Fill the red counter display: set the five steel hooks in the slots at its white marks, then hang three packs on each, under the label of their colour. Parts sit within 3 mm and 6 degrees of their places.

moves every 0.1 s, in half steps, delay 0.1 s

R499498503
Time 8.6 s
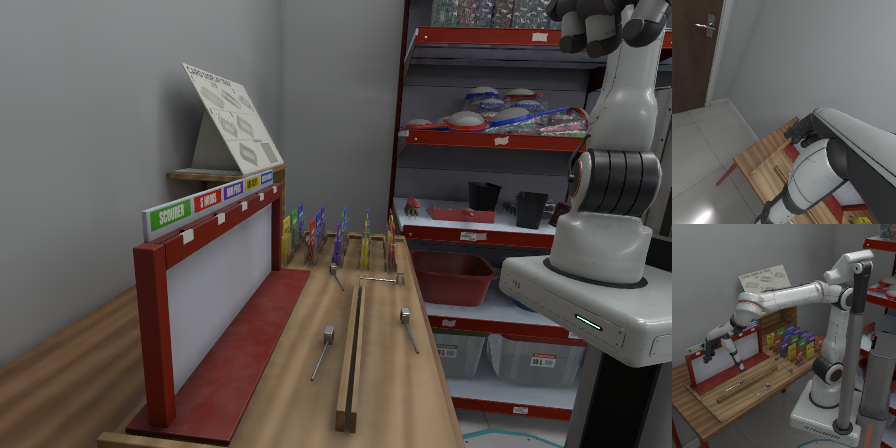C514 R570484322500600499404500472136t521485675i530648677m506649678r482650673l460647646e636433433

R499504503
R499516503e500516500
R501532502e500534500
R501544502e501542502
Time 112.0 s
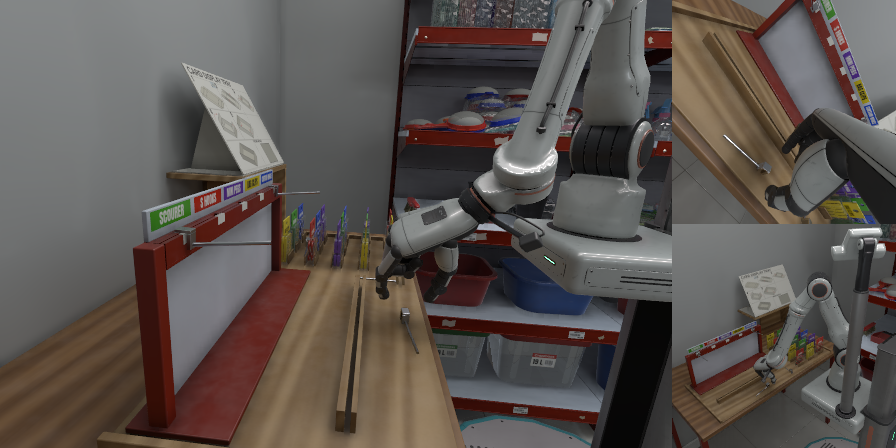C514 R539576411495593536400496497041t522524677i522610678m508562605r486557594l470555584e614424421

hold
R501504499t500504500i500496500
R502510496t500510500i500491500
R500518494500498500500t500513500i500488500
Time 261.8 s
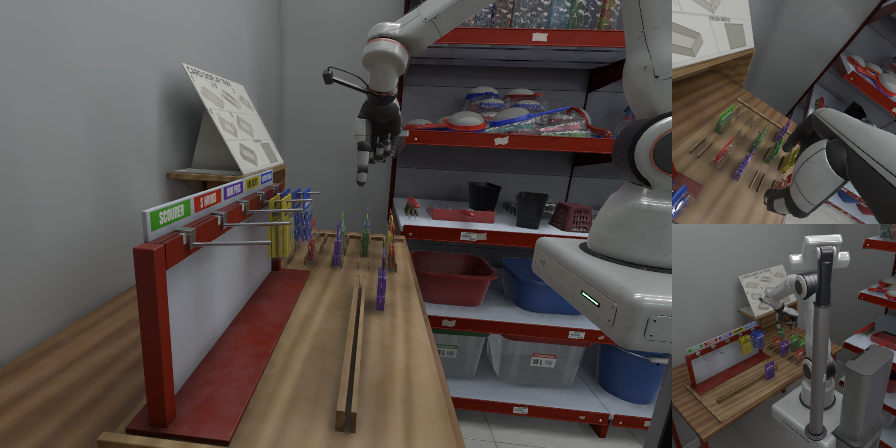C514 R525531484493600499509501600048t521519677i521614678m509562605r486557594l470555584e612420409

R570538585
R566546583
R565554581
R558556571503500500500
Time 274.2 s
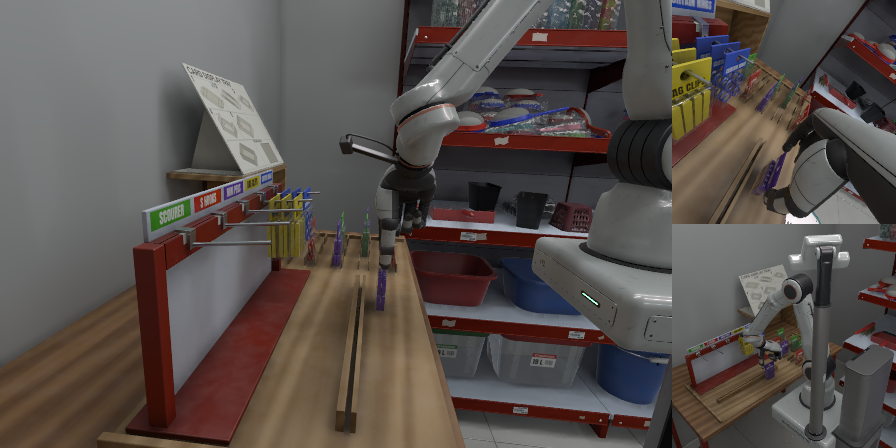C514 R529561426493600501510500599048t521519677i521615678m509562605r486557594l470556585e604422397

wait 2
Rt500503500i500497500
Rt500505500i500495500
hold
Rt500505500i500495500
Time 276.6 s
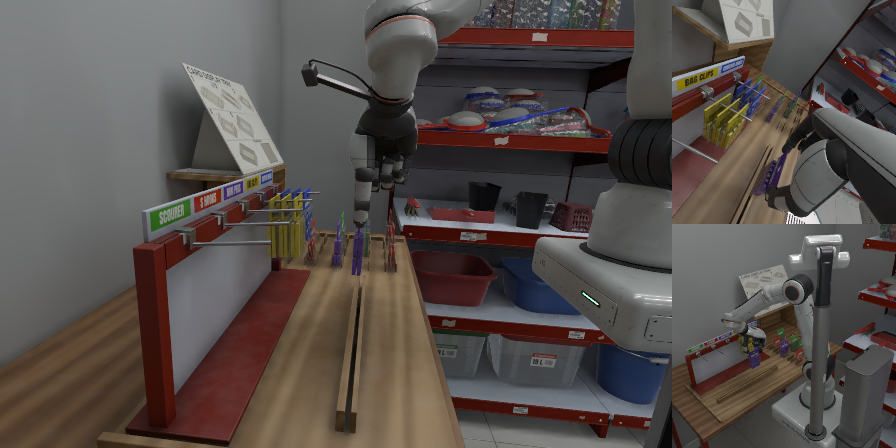C514 R510535407493600502510499599042t521523677i521609678m509564589r486560580l469559573e602423391

R418486466
R440494484
R466498498
R486498502
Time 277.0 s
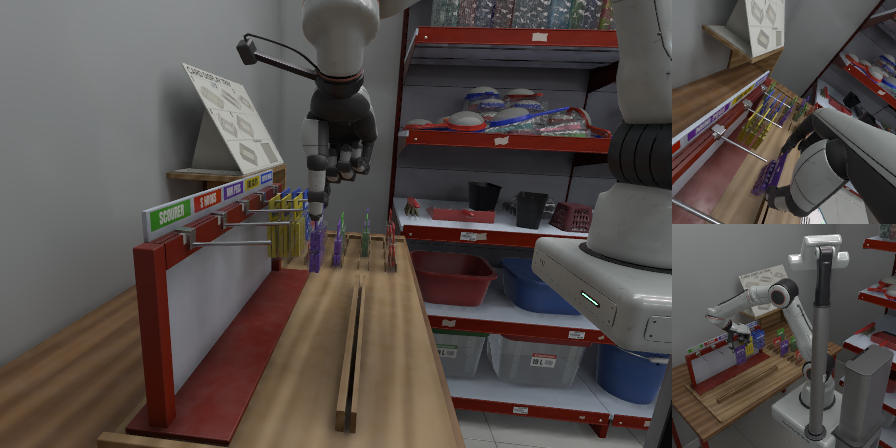C514 R495532401494600501510499599042t521523677i521609678m509564589r485561580l469559573e592428388

hold
hold
hold
R496498504
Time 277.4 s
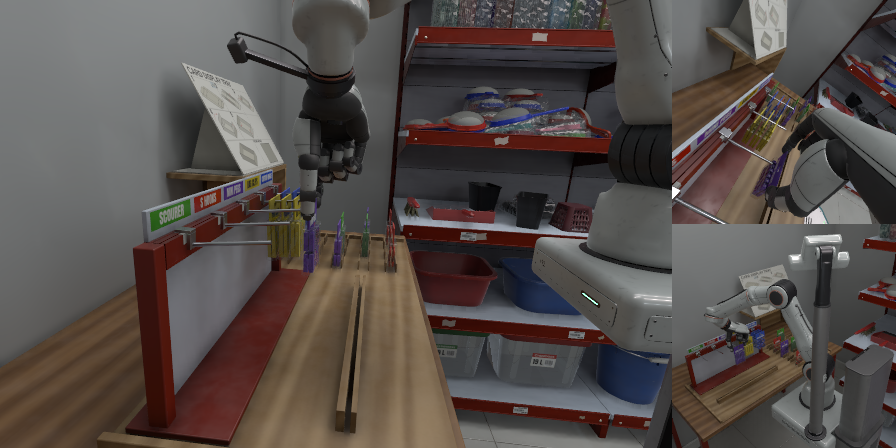C514 R494532401493600501510500599042t521523677i521609678m509564589r485561580l469559573e591428388

R490498507
R484500506
R478500506
R467500505
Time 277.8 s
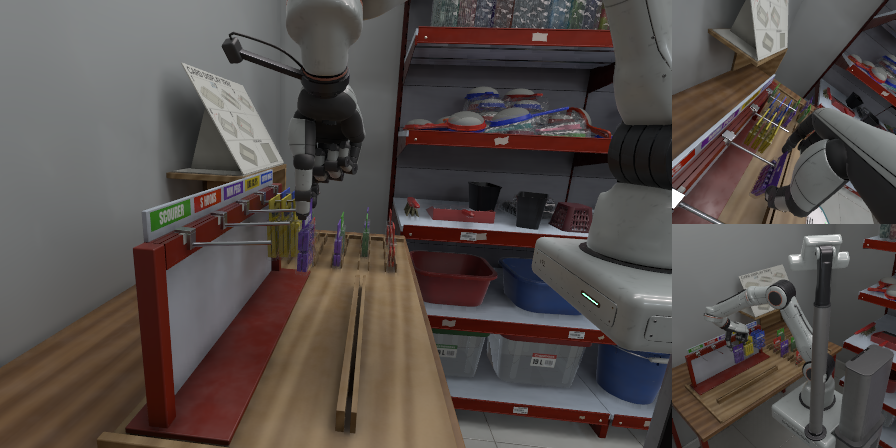C514 R490532402493600501510500599042t521523677i521609678m509564589r485561580l469559573e588430388

R461502505
R456504505
R454504506500502503500
R454504506
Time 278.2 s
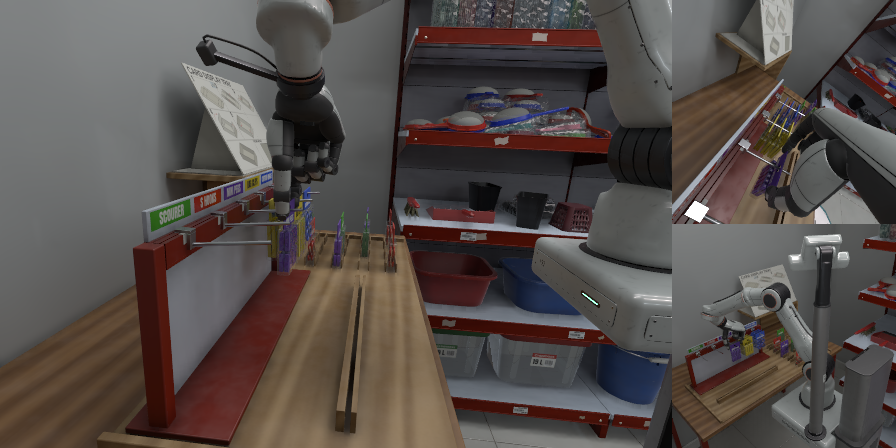C514 R481533402493600501510500599042t521523677i521609678m509564589r485561580l469559573e580435388

R456504505
R469504504
R479506503
R489504502
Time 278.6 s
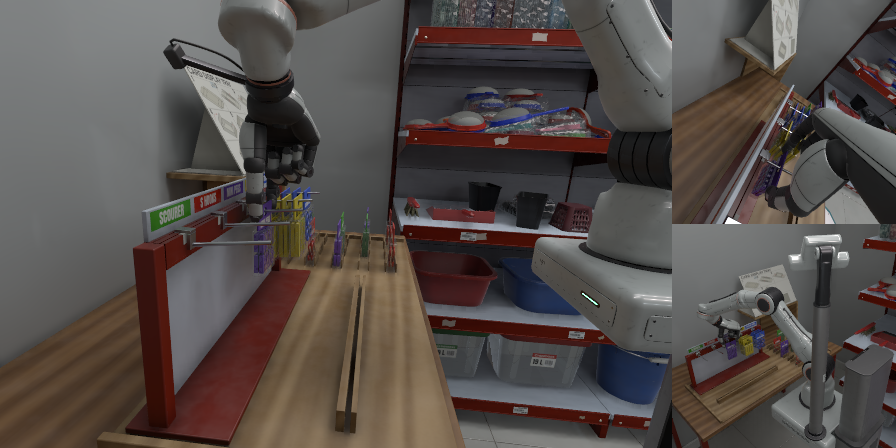C514 R472534403493600501511500599042t521523677i521609678m509564589r485561580l469559573e574440387

R497504503
hold
hold
hold
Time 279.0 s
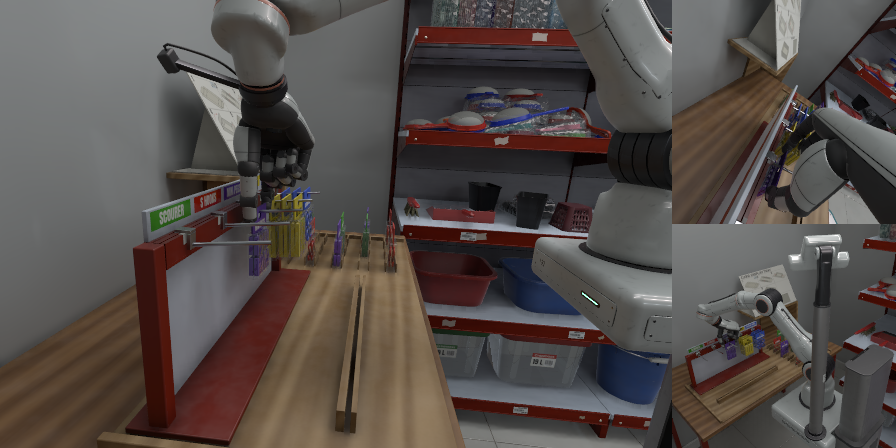C514 R471535403492600501511500599042t521523677i521609678m509564589r485561580l469559573e573441387

Rt500505500i500495500
Rt500499500i500499500
Ri500501500
Rt500499500i500502500
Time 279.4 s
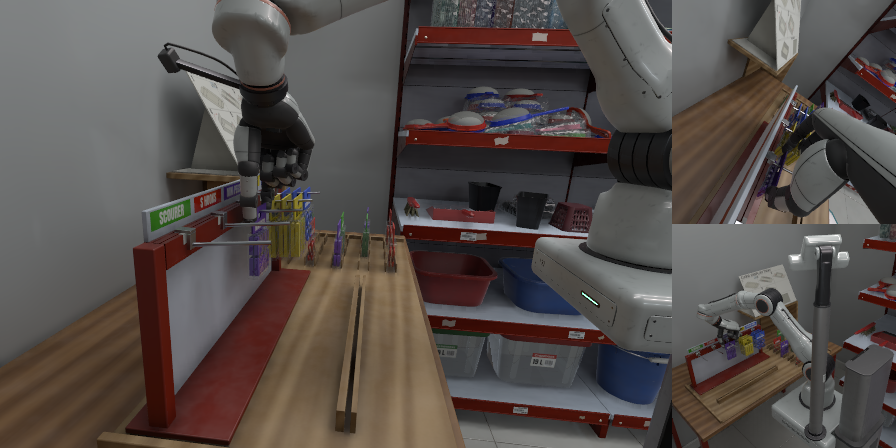C514 R471535403492600501511500599044t521522677i521610678m509564589r485561580l469559573e573441387

Rt500498500i500502500
Rt500497500i500503500
R501498501t500497500i500503500
Rm500498506r500498505l501498503
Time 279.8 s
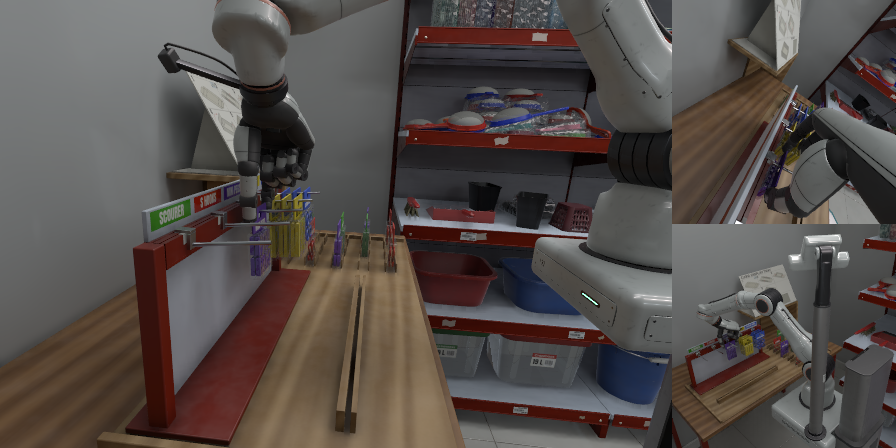C514 R471535403492600501511500599048t521519677i521613678m509564589r485561580l469559573e573441387

Rm500499508l500498504
Rm500499508r500498510l501497508
R503494500t500501500m500500509r500498507l501499504
R503486500m500499508r500500505l501500502
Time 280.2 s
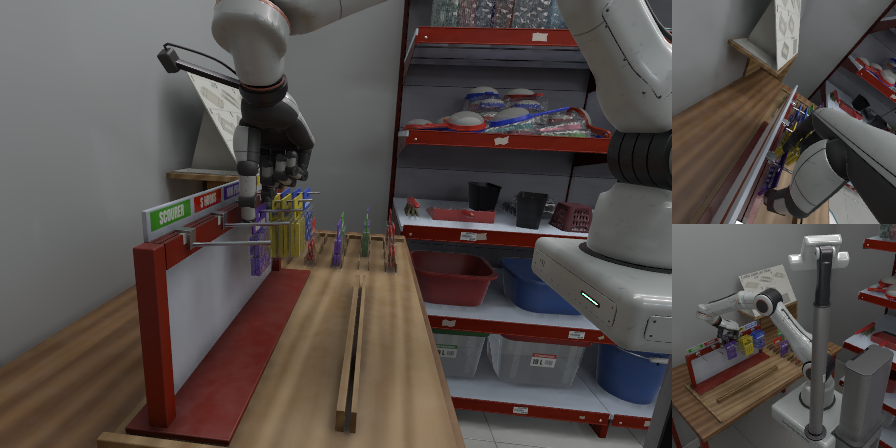C514 R471535403492600501511500599049t521518677i521614678m509562597r486558587l469556579e573441387

R505474506r500500503l500500502
R511462512m499500503r500500503
R524458527
R543460548m500500501r500499502l501500502
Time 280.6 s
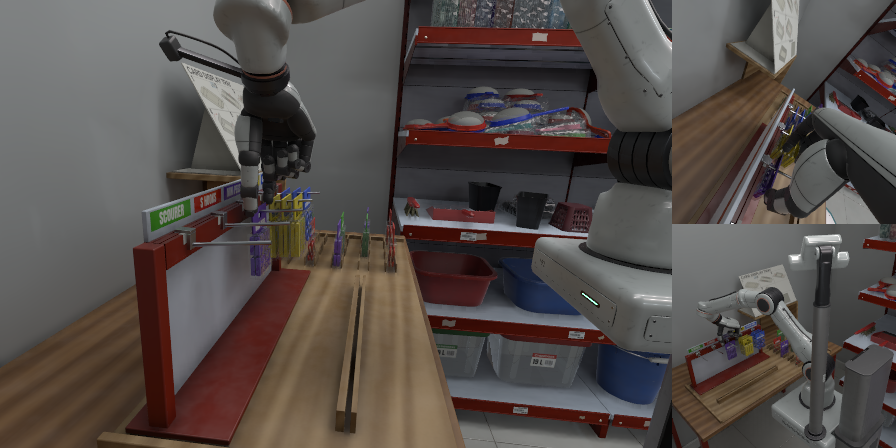C514 R472529405492600501511500599048t521519677i521614678m509562605r486558592l469556582e577437389

R557468570499498499500l501500502
R565478587
R567488596l501499502
R565498600
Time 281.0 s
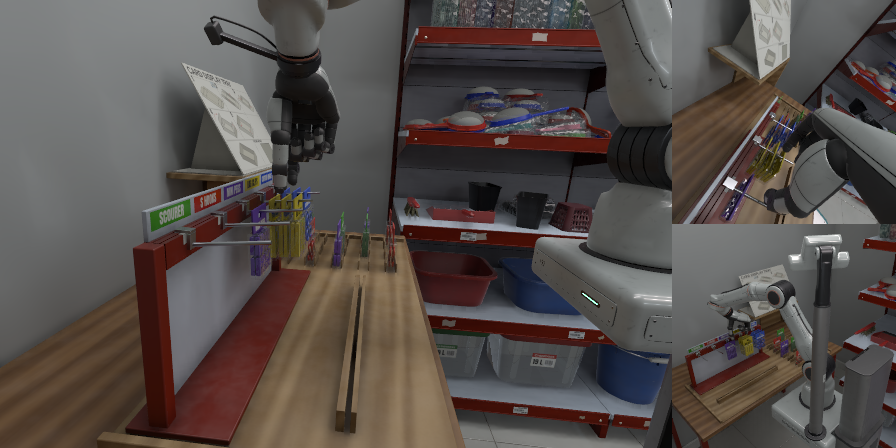C514 R486524424492600500510501600048t521519677i521614678m509562605r486557594l470556584e591428396

R562506605
R556514608
R551520608
R545526610
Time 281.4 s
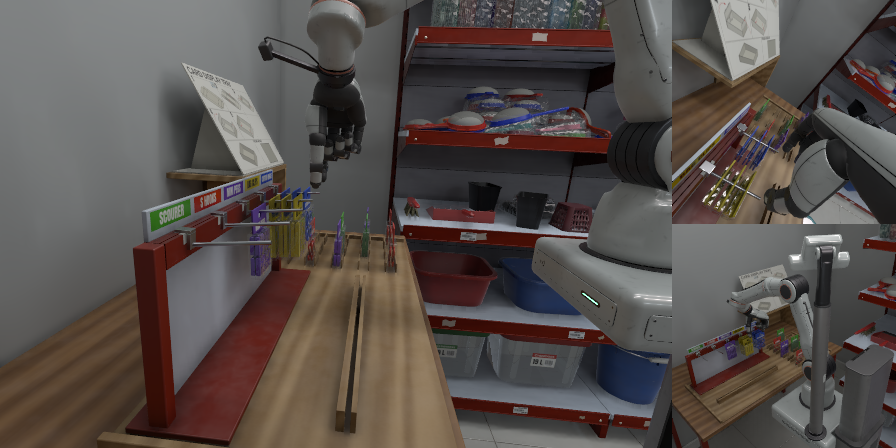C514 R497526444492600500510501600048t521519677i521614678m509562605r486557594l470555585e599424402

R539534610
R532542608
R524550605503500500500
R517556603
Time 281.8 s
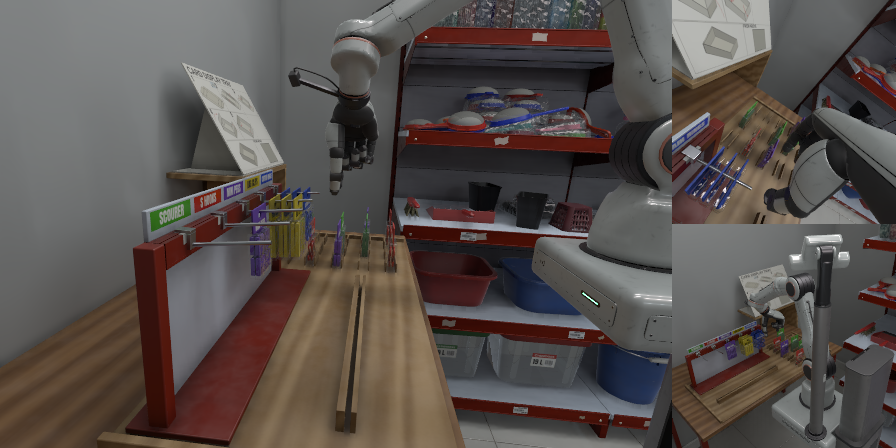C514 R505536471493600499509501600048t521519677i521614678m509562605r486557594l470555585e599425410

R512562591
R505562571
R500554548
R500536524
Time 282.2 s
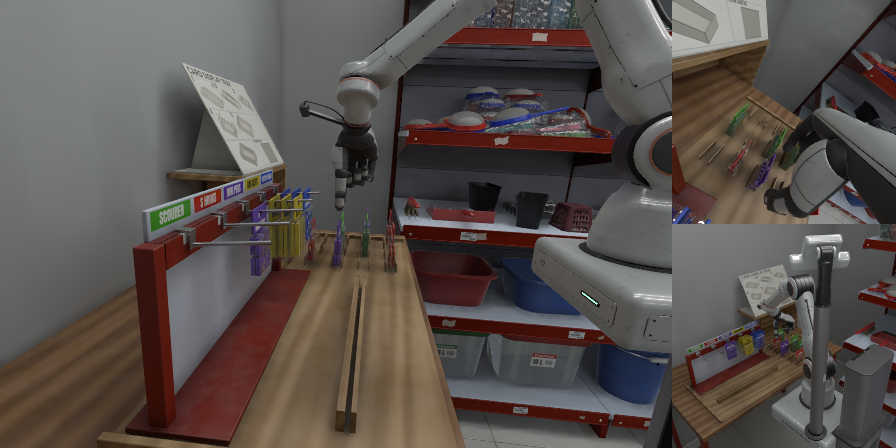C514 R507548486493600499509501600048t521519677i521614678m509562605r486557594l470555585e592430418

R501520507
hold
hold
R500498500500500500500
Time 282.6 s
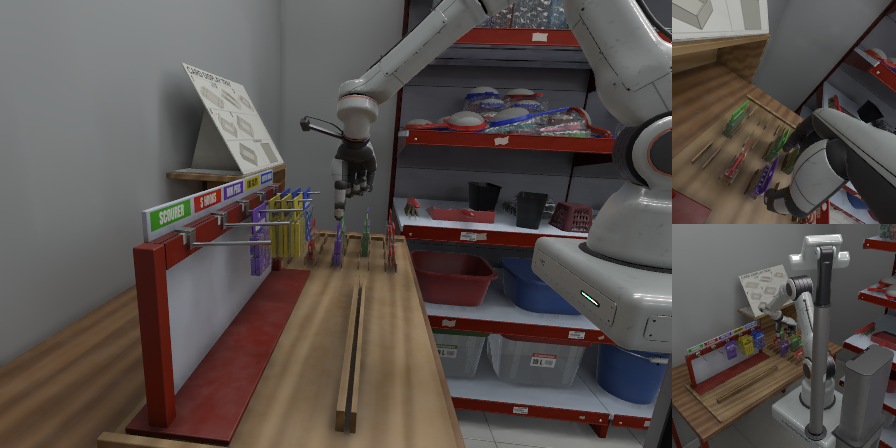C514 R507552488493600501510500600048t521519677i521614678m509562605r486557594l470555585e590430418

hold
hold
R501508499
R501520499
